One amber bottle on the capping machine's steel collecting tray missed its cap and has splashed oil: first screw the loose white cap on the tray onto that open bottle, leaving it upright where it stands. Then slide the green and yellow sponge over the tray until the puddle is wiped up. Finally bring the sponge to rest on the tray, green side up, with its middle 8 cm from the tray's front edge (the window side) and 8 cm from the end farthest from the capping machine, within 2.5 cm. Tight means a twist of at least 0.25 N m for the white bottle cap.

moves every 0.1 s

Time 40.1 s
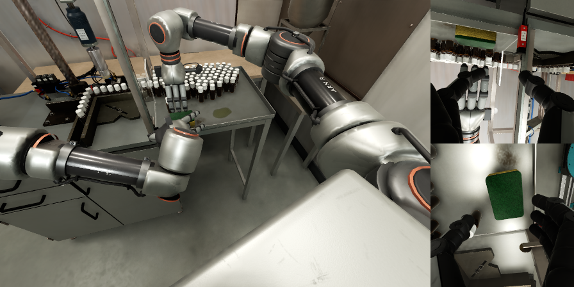C549 R462604392500600501517501401078t500452645i523547647m500547647r477547647e539553363 L460603352467553578408503460045t500532645i523397629m500469647r477401632e397552292

R502501492499490500500 L502498482
R501501498500497500500
L500500500
hold
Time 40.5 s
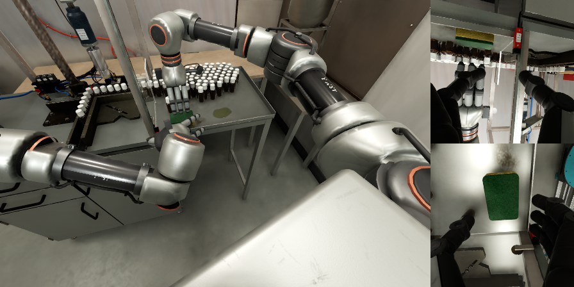C549 R463605391500600501523501403078t500452645i523547647m500547647r477547647e541554363 L460603349467553578409502460045t500532645i523397629m500469647r477401632e397552291

hold
hold
R499509500
R499519501499500499500
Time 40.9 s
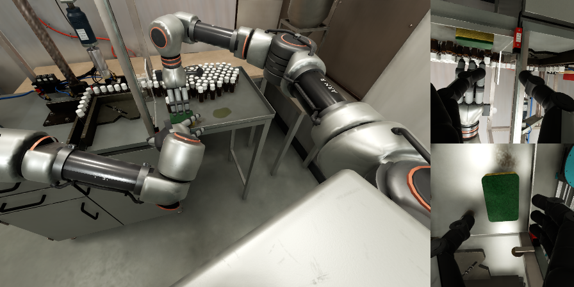C549 R463606391500600501523501403078t500452645i523547647m500547647r477547647e541554363 L460603350467553578409502460045t500532645i523397629m500469647r477401632e397552292

R500526501
R500529500
R500528500
R500523500
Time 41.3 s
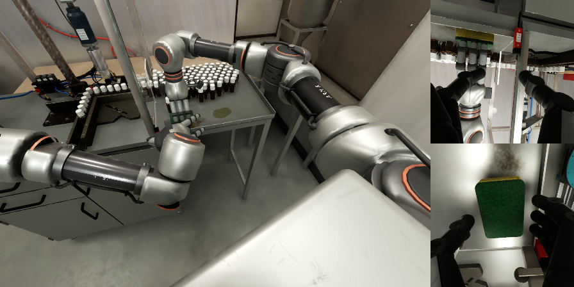C549 R462618391501600499523499403078t500452645i523547647m500547647r477547647e540560363 L460603349467553578409502459045t500532645i523397629m500469647r477401632e397552291

R500518500
R500514500
R500507500
hold
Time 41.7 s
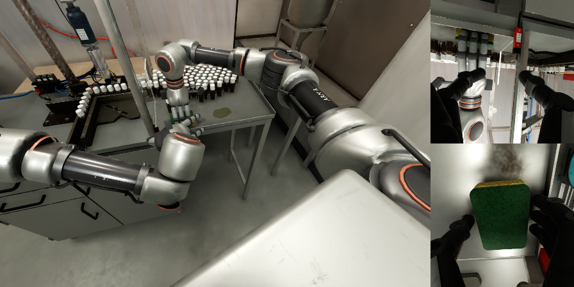C549 R463624391501600500523500403078t500452645i523547647m500547647r477547647e540563363 L460603349467553578409502460045t500532645i523397629m500469647r477401632e397552291

Rt500502500i500498500m500498500r500498500
Rt500507500i500492500m500493500r500492500
Rt500511500i500488500m500489500r500489500
Ri500488500m500489500r500489500
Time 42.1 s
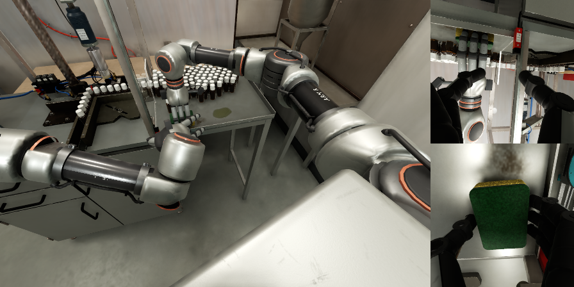C549 R462624391500600500523500403063t500458645i523539647m500539647r477539647e540563363 L460603349467553578409502460045t500532645i523397629m500469647r477401632e397552291

Rt500510500i500488500m500488500r500488500
Rt500511500i500488500m500488500r500488500
Rt500508499i500488499m500487499r500488499
Rt500505499i500498499m500497499r500498499
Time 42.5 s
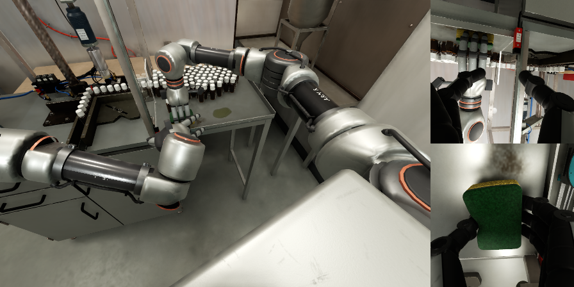C549 R462624391500600500523500403049t500462646i523528647m500529647r477529647e540563363 L460603349467553578409502460045t500532645i523397629m500469647r477401632e397552291

Rt500509498i500496499m500496499r500496499
Rt500510498
hold
Rm500496499r500496499
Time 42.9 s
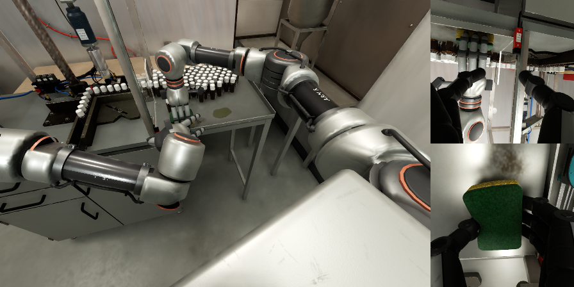C549 R462624391500600500523500403046t500465645i523529647m500530647r477529647e540563363 L460603349467553578409502459045t500532645i523397629m500469647r477401632e397552291

Ri500496499
Rm500496499r500496499
hold
hold
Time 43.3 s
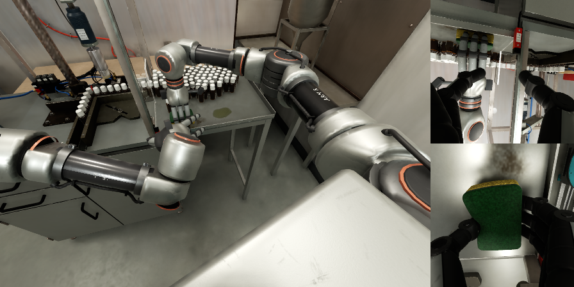C549 R462624391500600500523500403045t500466645i523528647m500529647r477529647e540563363 L460603349467553578409502459045t500532645i523397629m500469647r477401632e397552291

R502501500
R504502501
R507502502
R513502503
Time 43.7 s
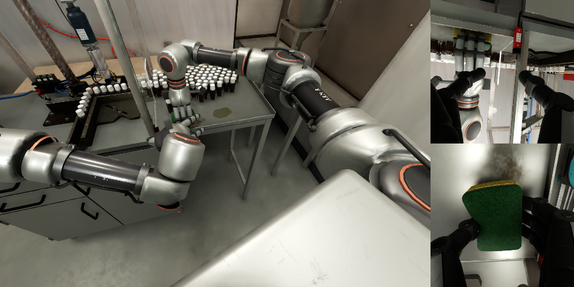C549 R464625391500600500523500403045t500466645i523528647m500529647r477529647e542563363 L460603349467553578409502460045t500532645i523397629m500469647r477401632e397552291

R523501506
R532501508
R536501509
R535500508
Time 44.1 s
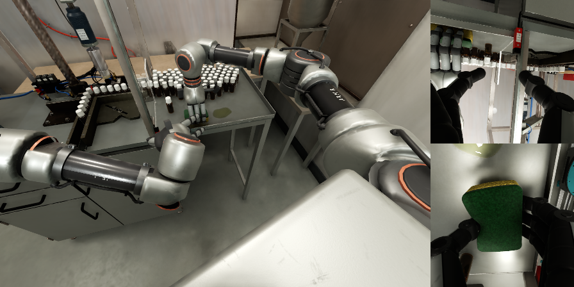C549 R479625395500600500523500403045t500466645i523528646m500529647r477529646e553563363 L460603349467553578409502460045t500532645i523397629m500469647r477401632e397552291

R532500508
R530501507
R529501507
R530500508
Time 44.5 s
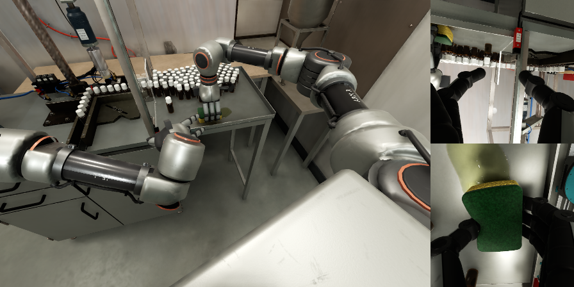C549 R492625398500600500523500403045t500466645i523528646m500529647r477529646e565563362 L460603349467553578409502460045t500532645i523397629m500469647r477401632e397552291

R531500508
R530500507
R528500507
R527500507
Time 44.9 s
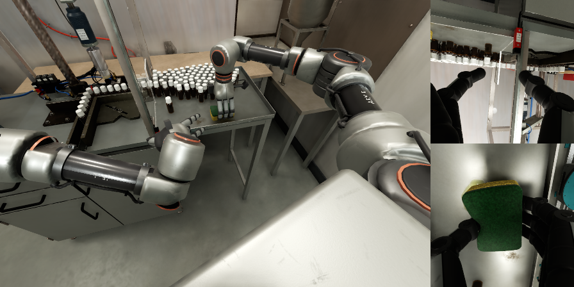C549 R505625401500600500523500403045t500466645i523528646m500529647r477529646e576563359 L460603349467553578409502460045t500532645i523397629m500469647r477401632e397552291

R522500507
R516501508
R506501513
R495500516
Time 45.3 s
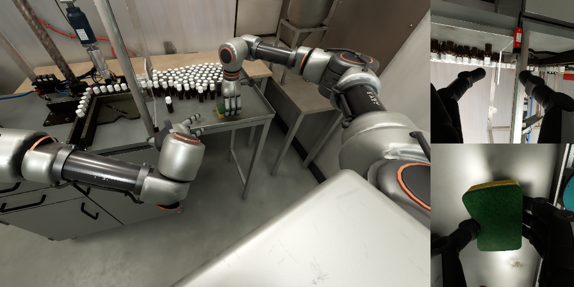C549 R511625405500600499523499403045t500466645i523528646m500529647r477529646e579563358 L460603350467553578409502460045t500532645i523397629m500469647r477401632e397552292

R484500510
R478500501
R477500496
R480500495
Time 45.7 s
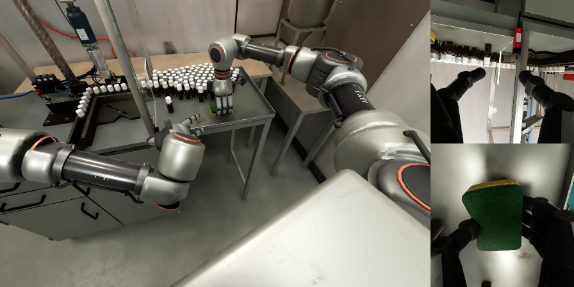C549 R502625406501600500523499403045t500466645i523528646m500529647r477529646e571563360 L460603349467553578409502459045t500532645i523397629m500469647r477401632e397552292

R492500498
R506501501
R518501504
R527500506 L501500500
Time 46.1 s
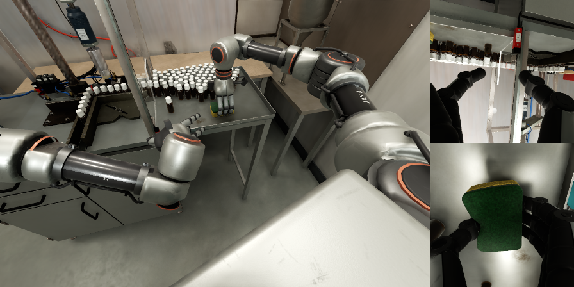C549 R506625407500600500523500403045t500466645i523528646m500529647r477529646e573563360 L460603349467553578409502460045t500532645i523397629m500469647r477401632e397552291

R531500507
R532500508
R532500508
R532501507
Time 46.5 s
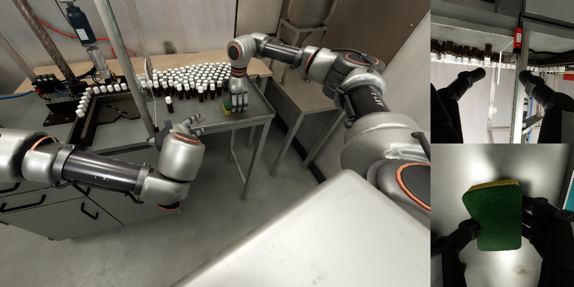C549 R520624410500600500523500403045t500466645i523528646m500529647r477529646e582563357 L460603349467553578409502460045t500532645i523397629m500469647r477401632e397552291

R531501507
R529500507
R526500506
R521500505
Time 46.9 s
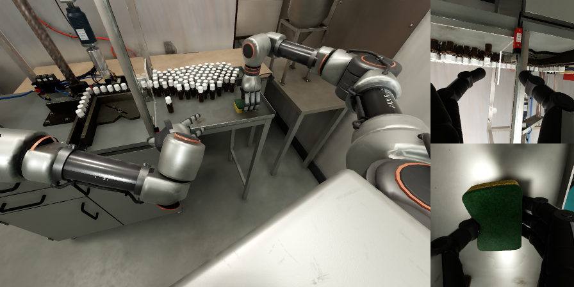C549 R532625413500600500523500403045t500466645i523528646m500529647r477529646e589563354 L460603349467553578409502460045t500532645i523397629m500469647r477401632e397552291

R512500503
hold
hold
hold
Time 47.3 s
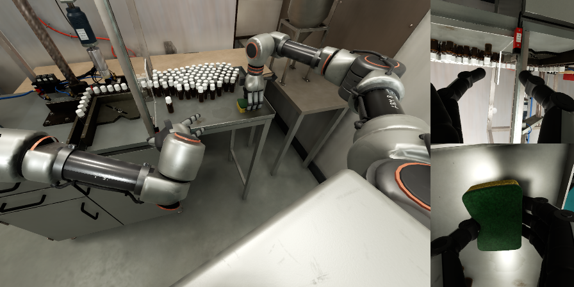C549 R534624413500600500523500403045t500466645i523528646m500529647r477529646e591563353 L460603349467553578409502459045t500532645i523397629m500469647r477401632e397552291

Rt500505500i500499500m500498500r500499500
Rt500497500i500507500m500507500r500507500
Rt500488500i500516500m500516500r500516500
Rt500486500i500518500m500517500r500517500
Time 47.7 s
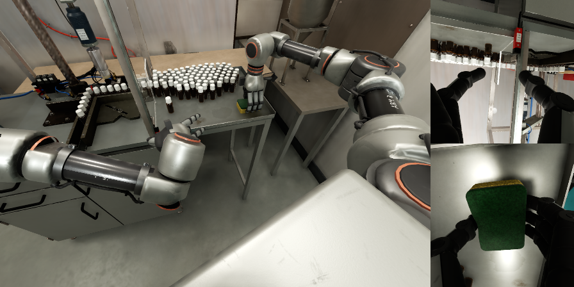C549 R534624413500600500523500403062t500459645i523539647m500539647r477539647e591563353 L460603349467553578409502459045t500532645i523397629m500469647r477401632e397552291

Rt500487500i500515500m500514500r500514500
Rt500492500i500507500m500506500r500507500
Rt500497500r500502500
hold
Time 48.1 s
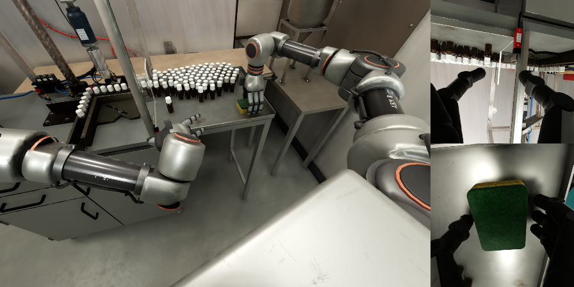C549 R534625413500600500523500403080t500450645i523548647m500548647r477548647e591563353 L460603349467553578409502460045t500532645i523397629m500469647r477401632e397552291

hold
hold
R500499500
hold
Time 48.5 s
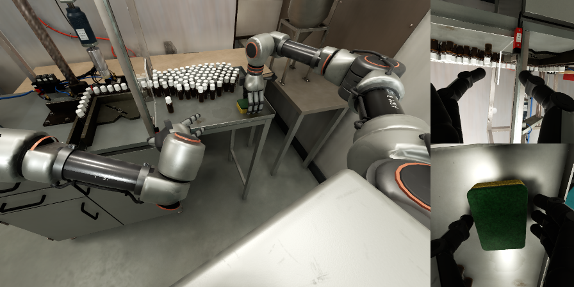C549 R534624413500600500523500403080t500450645i523548647m500548647r477548647e591563353 L460603349467553578409502460045t500532645i523397629m500469647r477401632e397552291

R500499500
R500499500
R500492500
R500479500
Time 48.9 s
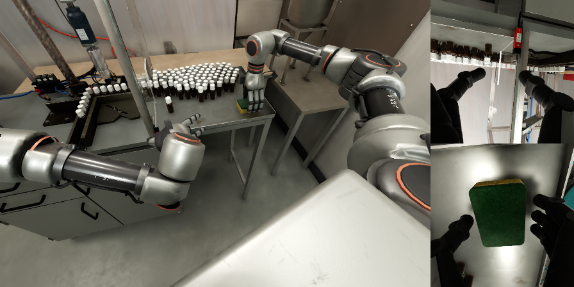C549 R534622413500600500523500403080t500450645i523548647m500548647r477548647e591562353 L460603349467553578409502460045t500532645i523397629m500469647r477401632e397552291

R500467500
R500460500
R500457500
R499456500
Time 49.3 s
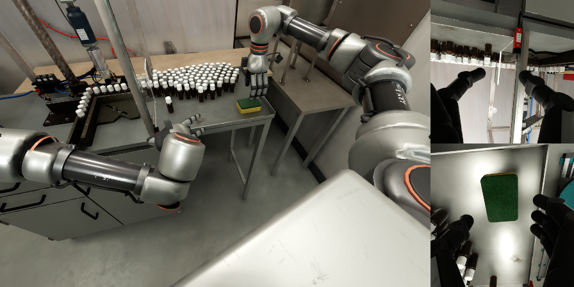C549 R534603413500600500523500403080t500450645i523548647m500548647r477548647e591557353 L460603349467553578409502459045t500532645i523397629m500469647r477401632e397552291

R499461500
R500471500e495485502
R500482500 Le501497500
R500492501
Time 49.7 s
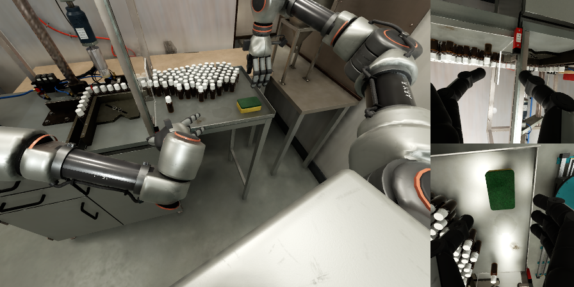C549 R534591413500600500523500403080t500450645i523548647m500548647r477548647e589550354 L460602350467553578409502459045t500532645i523397629m500469647r477401632e397551292

hold
hold
hold
hold
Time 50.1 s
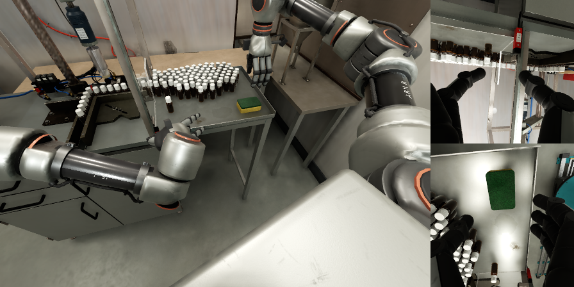C549 R534592413500600500523500403080t500450645i523548647m500548647r477548647e589550354 L460602349467553578409502459045t500532645i523397629m500469647r477401632e397551291

hold
hold
hold
hold
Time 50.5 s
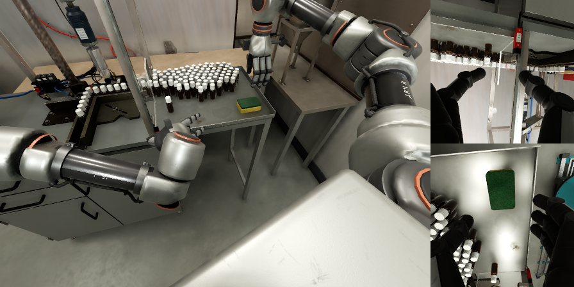C549 R534592413500600500523500403080t500450645i523548647m500548647r477548647e589550354 L460602349467553578409502460045t500532645i523397629m500469647r477401632e397551291

hold
hold
hold
hold
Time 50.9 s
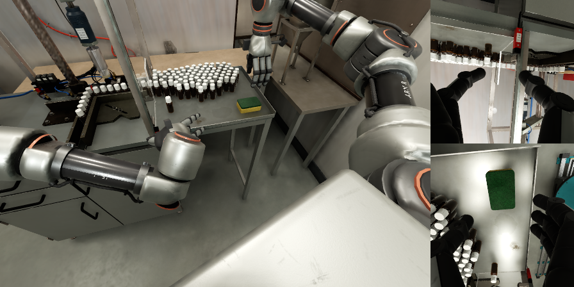C549 R534592413500600500523500403080t500450645i523548647m500548647r477548647e589550354 L460602349467553578409502459045t500532645i523397629m500469647r477401632e397551291

hold
hold
hold
hold
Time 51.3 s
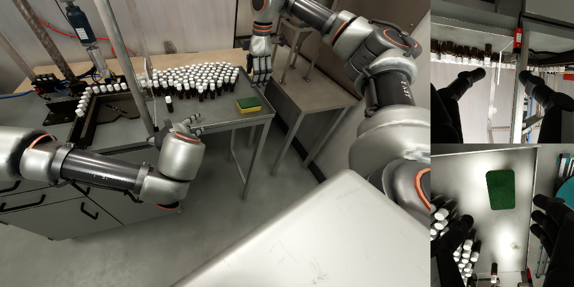C549 R534592413500600500523500403080t500450645i523548647m500548647r477548647e589550354 L460602349467553578409502459045t500532645i523397629m500469647r477401632e397551291

done
